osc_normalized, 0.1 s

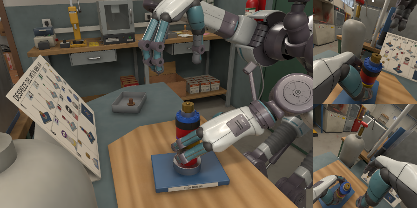R 705 107 300, -1 -1 -100, 100 6 -1, 87, tips 21 4 153, 34 111 154, 9 111 155. L 703 156 98, 28 -67 -69, -93 -38 -1, 52, tips 23 -17 154, 35 -89 155, 9 -89 153. Camera 960 556 427, -37 -83 -41, -91 42 -4

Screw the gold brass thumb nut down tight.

[0.000, -0.002, 0.000, 0.000, 0.000, 0.000, -0.47, 0.000, 0.000, 0.000, 0.000, 0.000, 0.000, 0.000, 0.000, 0.000, -0.002, -0.005, 0.001, -0.006, 0.002, -0.006, 0.12, 0.003, 0.009, -0.001, -0.003, -0.006, 0.001, 0.000, -0.007, 0.001]
